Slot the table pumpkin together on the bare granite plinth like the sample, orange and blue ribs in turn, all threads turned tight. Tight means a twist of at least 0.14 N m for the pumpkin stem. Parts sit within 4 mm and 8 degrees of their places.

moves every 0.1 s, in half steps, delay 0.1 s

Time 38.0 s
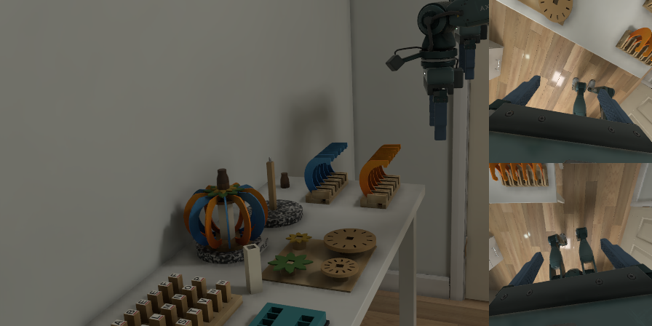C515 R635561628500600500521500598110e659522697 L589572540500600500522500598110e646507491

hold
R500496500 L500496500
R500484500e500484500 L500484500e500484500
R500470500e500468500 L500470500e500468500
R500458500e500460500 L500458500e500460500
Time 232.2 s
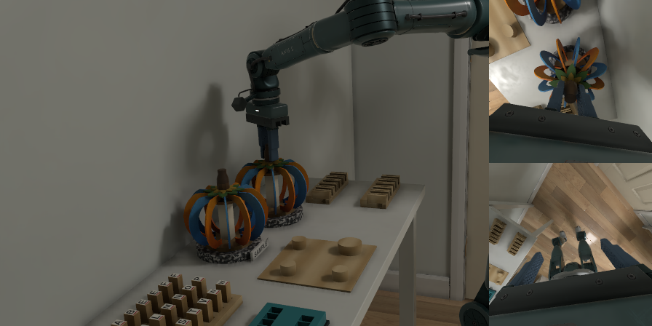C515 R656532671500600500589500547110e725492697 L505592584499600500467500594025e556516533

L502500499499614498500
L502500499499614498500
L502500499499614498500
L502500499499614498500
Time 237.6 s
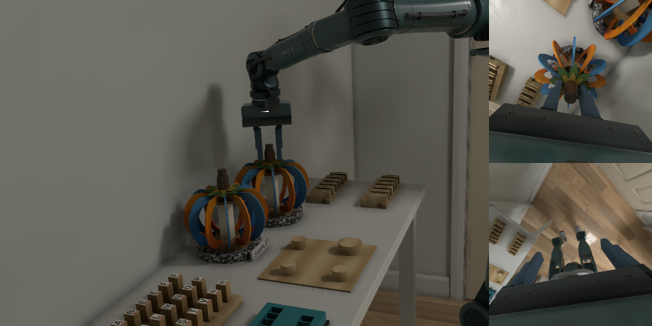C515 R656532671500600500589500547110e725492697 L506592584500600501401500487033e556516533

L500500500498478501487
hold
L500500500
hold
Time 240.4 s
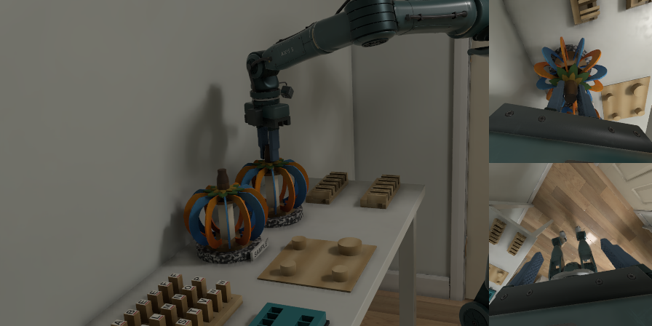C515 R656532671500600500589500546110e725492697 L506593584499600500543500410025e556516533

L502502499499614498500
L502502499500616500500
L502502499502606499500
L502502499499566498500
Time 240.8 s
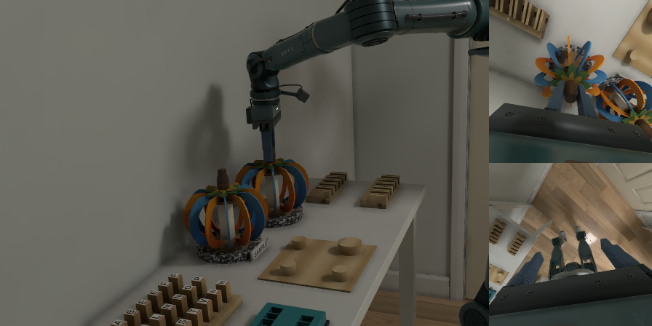C515 R656532671500600500589500546110e725492697 L505593584499600500459500409025e556516533

L502502499499524498500
hold
hold
L502502499500498500510
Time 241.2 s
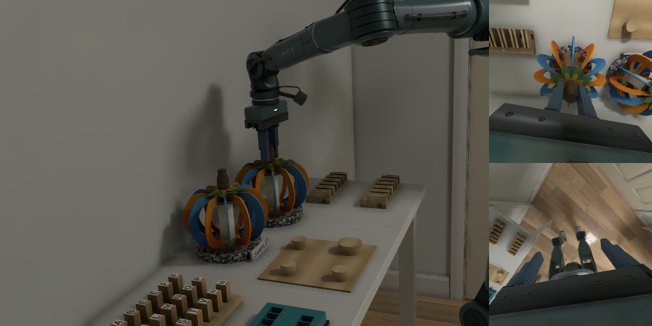C515 R656532671500600500589500547110e725492697 L506593584500600500442500419025e556516533

L502502499500498500508
hold
hold
hold
hold
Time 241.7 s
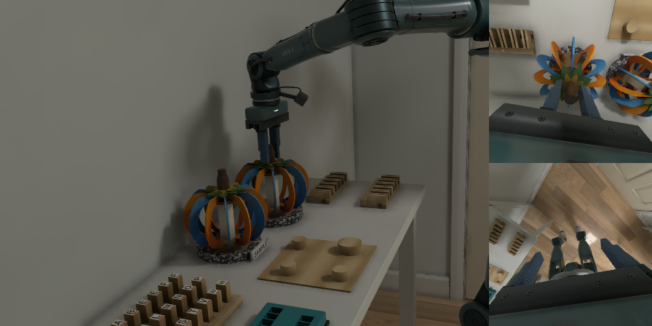C515 R656532671500600500589500547110e725492697 L506593584500600500442500418033e556516533

L498498501500452500500
L498498501500404500500
L500498500500388500500
L500500500500386500500
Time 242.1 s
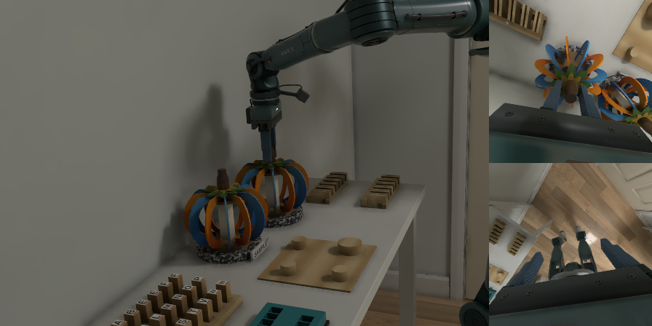C515 R656532671500600500589500547110e725492697 L506592584500600500496500400033e556516533

L500500500500386500500
L500500500498386501500
L500500500498386501500
L500500500500386500500e499506498
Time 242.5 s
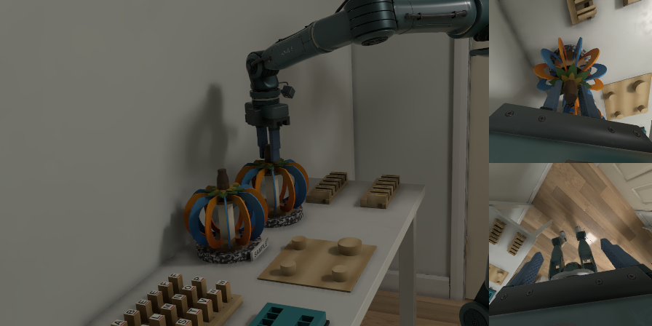C515 R656532671500600500589500547110e725492697 L506592584500600500574500432033e556516534

L500500500500386500500
L500500500500386500500
L500500500498386501500
L500500500498386501500
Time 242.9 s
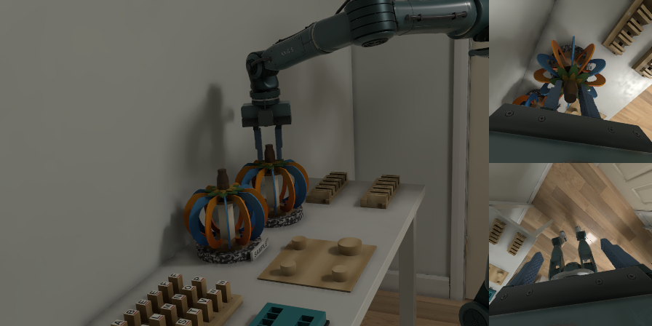C515 R656532671500600500589500547110e725492696 L506592584500600500599500513033e556516533

L500500500500386500500
L500500500501386502500
L500500500501386502500
L500500500500386500500
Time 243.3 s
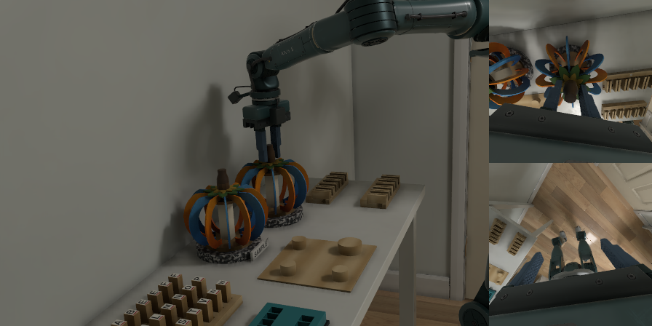C515 R656532671500600500589500547110e725492697 L506592584499600500554500584033e556516533

L500500500500386500500
L500500500500386500500
L500500500500386500500
L500500500500386500500
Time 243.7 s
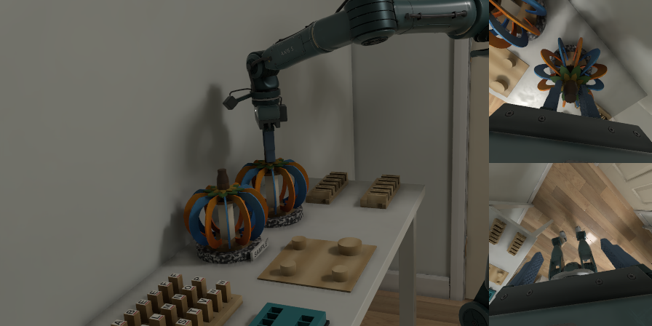C515 R656532671500600500589500547110e725492697 L506592584500600500471500596033e556516533

L500500500500386500500
L500500500500386500500
L500500500500386500500e499506498
L500500500498386501500
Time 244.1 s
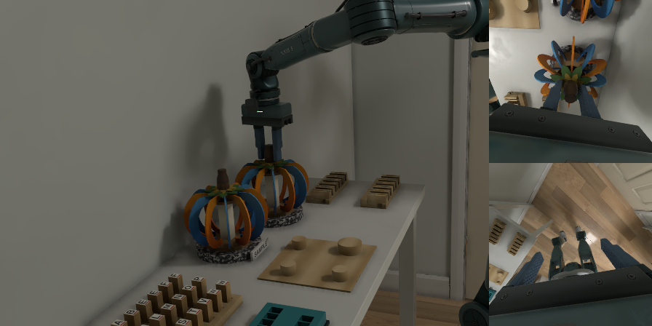C515 R656532671500600500589500546110e725493696 L506592584500600500408500539033e556516533

L501500502498386501500
L500500500500394500500
L500500500501434502500
L500500500501478502487
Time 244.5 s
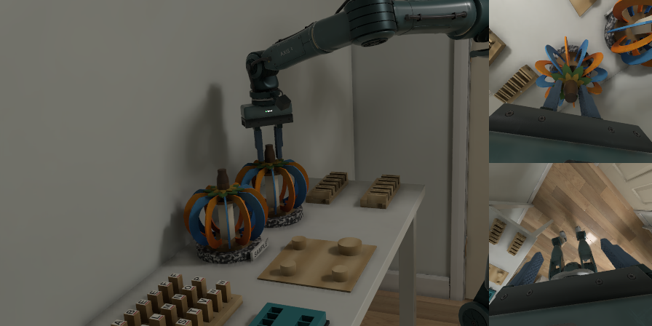C515 R656532671500600500589500546110e725493696 L506592584500600500405500469033e556516533

L500500500500498500500
hold
hold
L500500500500508500500
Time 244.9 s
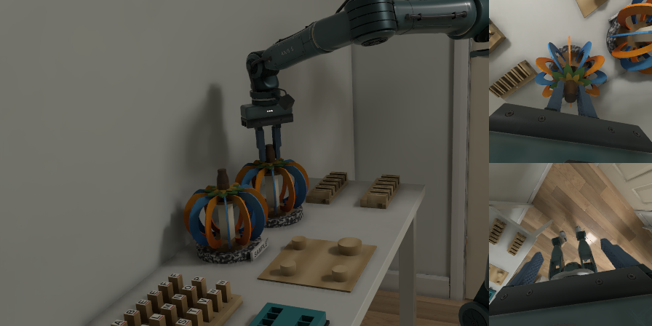C515 R656532671500600500589500547110e725493696 L506592584500600500405500468025e556516533

L500500500500548500494
L500500500500592500500
L500502500500612500500
L500502500500616500500
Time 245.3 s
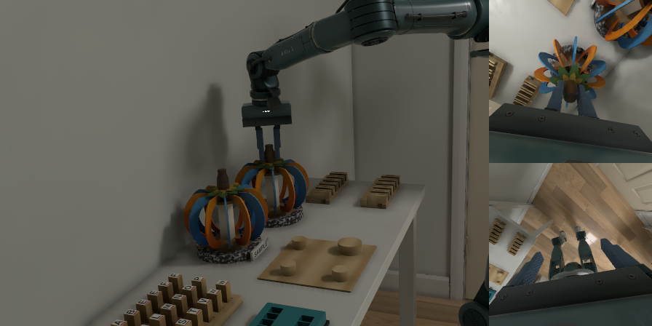C515 R656532671500600500589500547110e725493696 L506592584500600500403500525025e556516533

L500502500500614500500
L500502500499614498500
L500502500499616498500
L500502500500616500500
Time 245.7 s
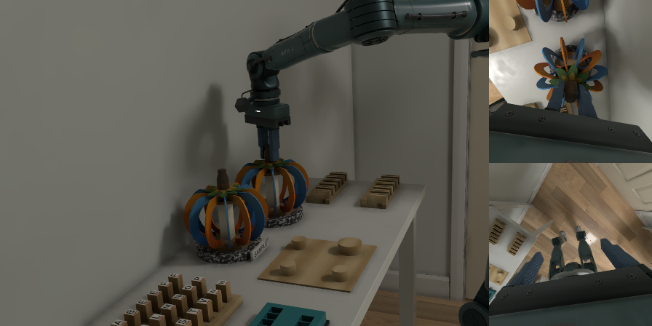C515 R656532671500600500589500547110e725493696 L506592584500600500458500591025e556516533

L500502500500616500500
L500502500499614498500
L500502500499614498500
L500502500499616498500
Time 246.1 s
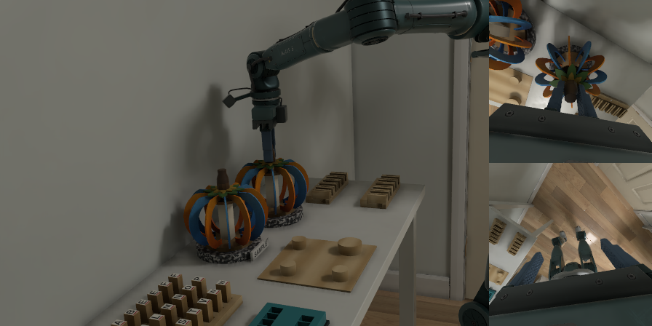C515 R656532671500600500589500547110e725493696 L506592584500600500542500591025e556516534

L500502500500616500500
L500502500502614499500
Re501500502 L500502500500614500500e499508498
L500502500500616500500
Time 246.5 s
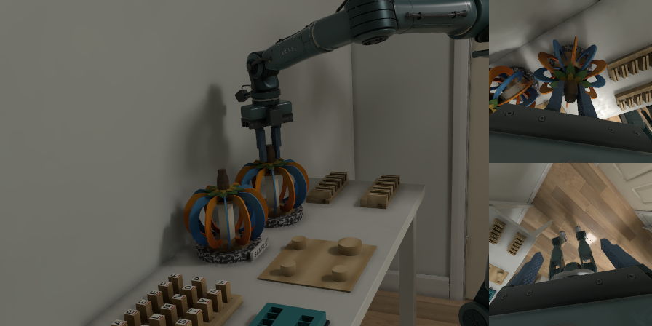C515 R656532671500600499589500546110e725493697 L506593584500600500597500526025e556516533

L500502500499616498500
L500502500499614498500
L500502500500614500500
L500502500502608499500
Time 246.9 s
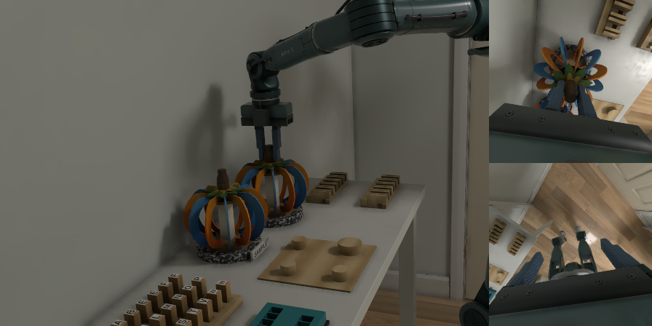C515 R656532671500600500589500546110e725493697 L506593584500600500581500442025e556516533

L500502500500568500500
hold
hold
hold
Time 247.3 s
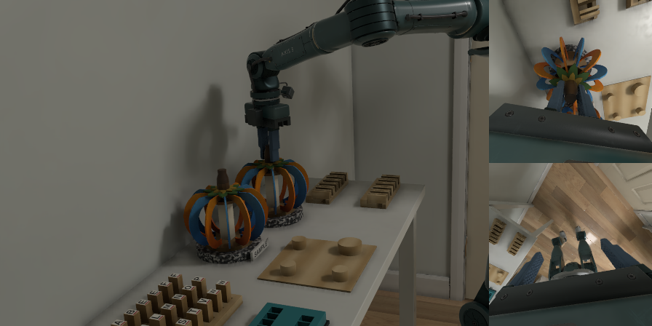C515 R656532671500600500589500546110e725493697 L506593584499600500561500420025e556516533

L500502500500500500510
L500502500500500500508
hold
hold
L500500500
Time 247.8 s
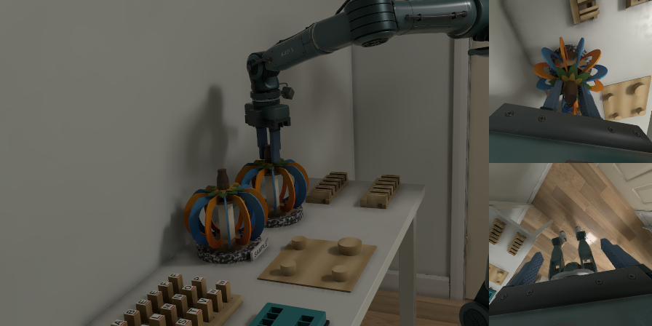C515 R656532671500600500589500547110e725493697 L506593584499600500560500420033e556516533

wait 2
L500498500500454500500
L500498500500406500500
L500498500500392500500
L500500500500392500500
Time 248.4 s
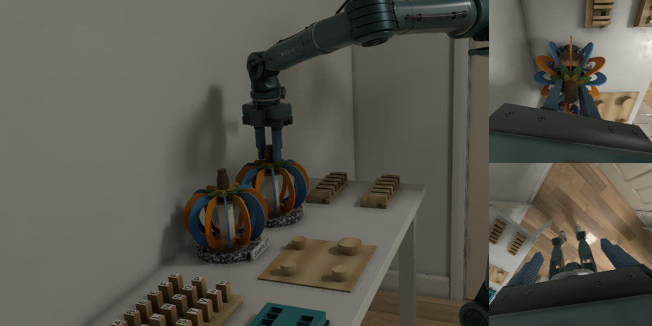C515 R656532671500600500589500547110e725493697 L506593584500600500589500455033e556516533

L500500500500390500500
L500500500500398500500
L500500500500436500500
L500500500500478500477
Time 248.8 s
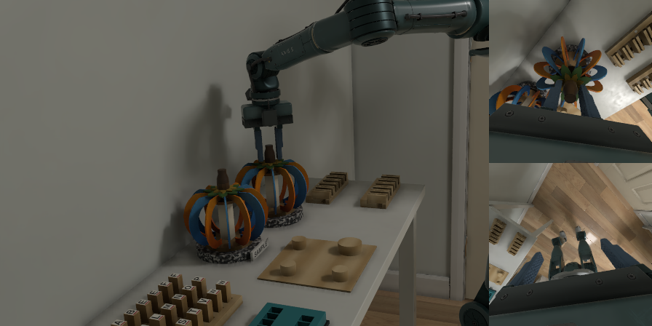C515 R656532671500600500589500547110e725493697 L506593584500600500596500529033e556516533

hold
hold
hold
L500500500500508500500
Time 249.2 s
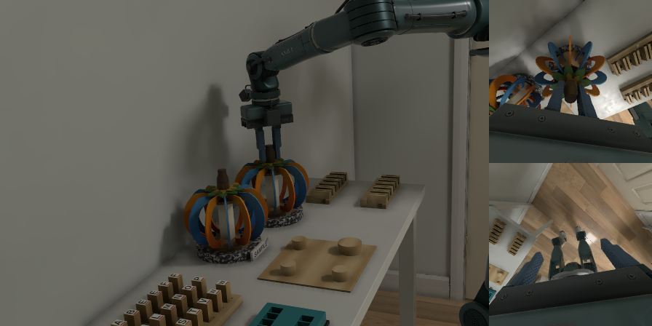C515 R656532671500600500589500547110e725493697 L506593584500600500594500533025e556516533

L500502500500544500500
L500502500500582500500
L500504500500598500500
L500504500500598500500
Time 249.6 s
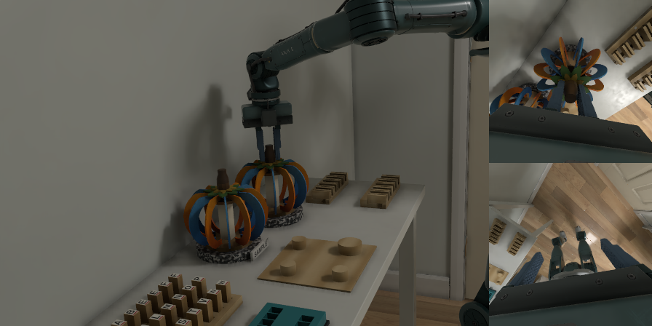C515 R656532671500600500589500547110e725492697 L506593584500600500600500491025e556516534

L500504500500584500500
L500504500500566500500
L500504500500558500500
L500504500499556498500
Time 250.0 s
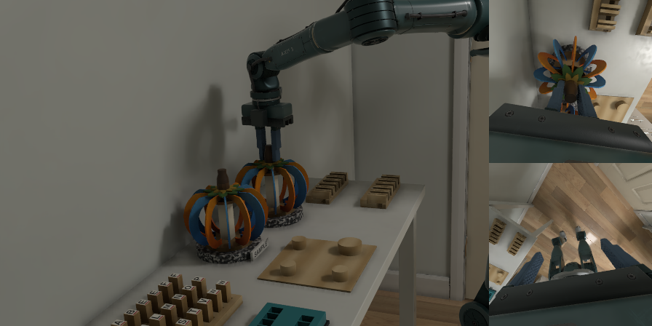C515 R656532671500600500589500547110e725493697 L506593584499600500578500437025e556516533

L500506500499544498500
L500506500500530500500
L500506500500524500500
L500506500499522498500
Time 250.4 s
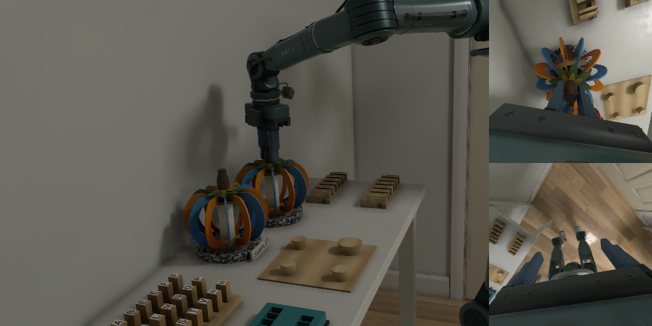C515 R656532671500600500589500547110e725493697 L506593584499600500556500417025e556516533

L500506500499514498500
hold
hold
L500506500500500500511
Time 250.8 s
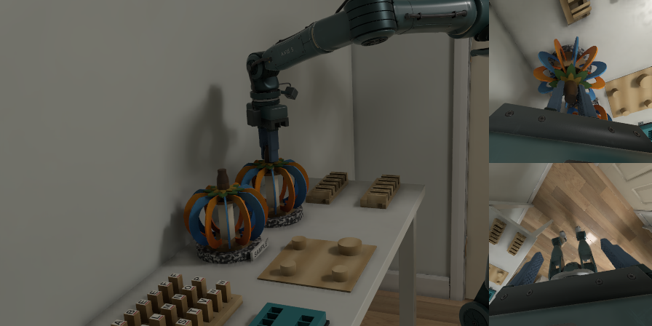C515 R656532671500600500589500546110e725493697 L506593584500600500549500413025e556516534

hold
hold
hold
L500494500
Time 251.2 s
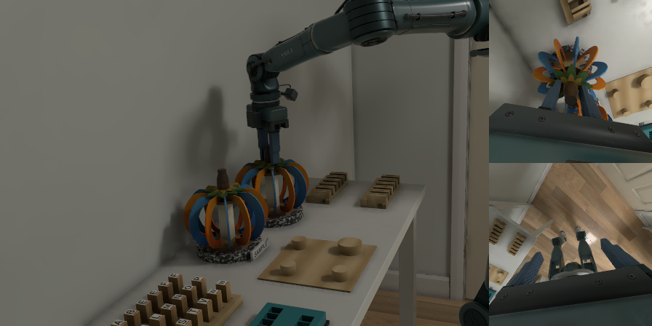C515 R656532671500600500589500546110e725493697 L506594584500600500549500413036e556516534

L500468500
L502440499
L519428496
L541432491
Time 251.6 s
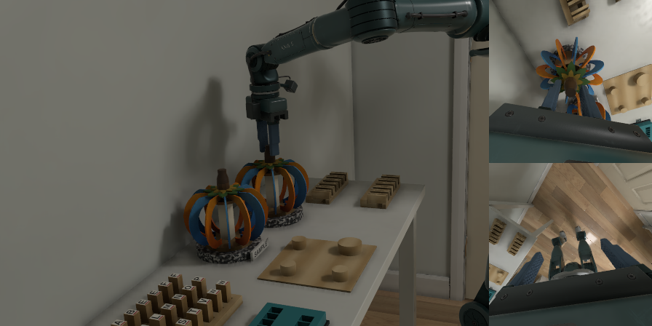C515 R656532671500600500589500546110e725492697 L506585584500600500549500413036e558513531

L564454484
L586478481
L594490479
L592492480502500499500
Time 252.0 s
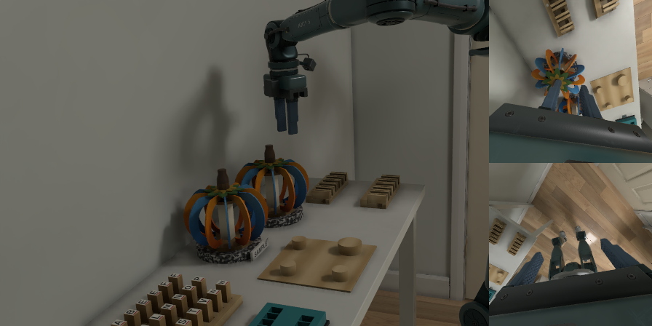C515 R656532671500600500589500547110e725493697 L522576581499600499549500413036e567503521

L578494483
L558494488
L531498494
hold
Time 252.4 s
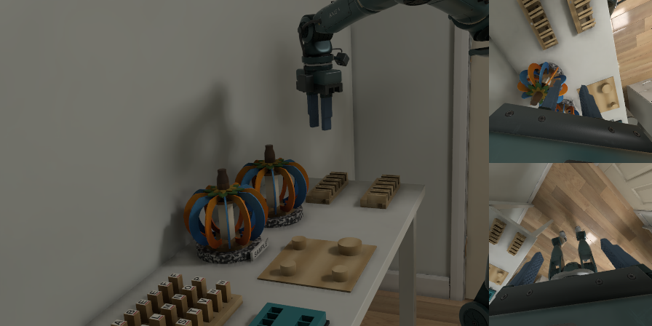C515 R656532671500600499589500547110e725493697 L537575578499600500549501413036e574497516

hold
hold
hold
hold
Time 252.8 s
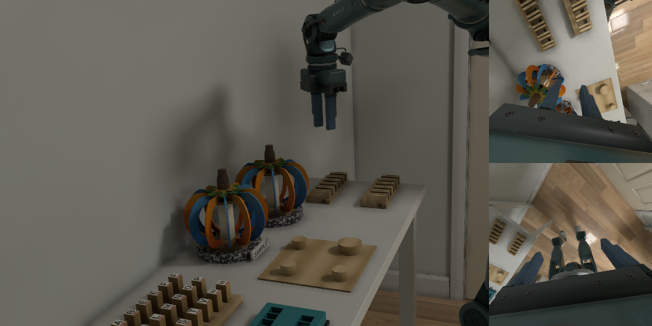C515 R656532671500600500589500547110e725493697 L537575578500600500549500413036e574498516

hold
hold
hold
hold
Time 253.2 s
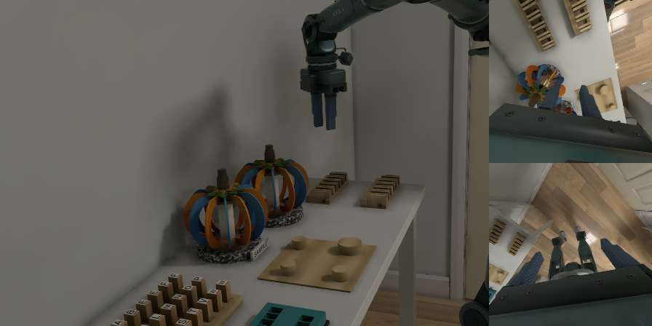C515 R656532671500600500589500547110e725493697 L537575578500600500549500413036e574498516

hold
hold
hold
hold
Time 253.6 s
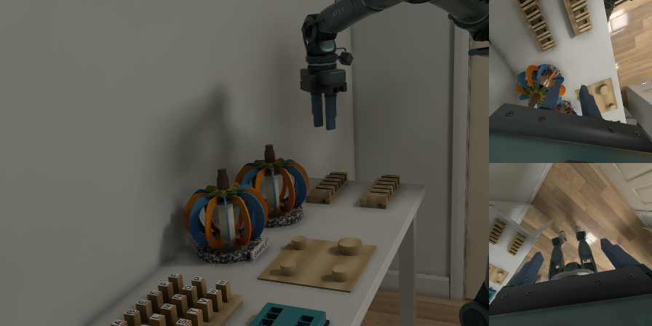C515 R656532671500600500589500546110e725493697 L537575578500600500549500413036e574498516

done
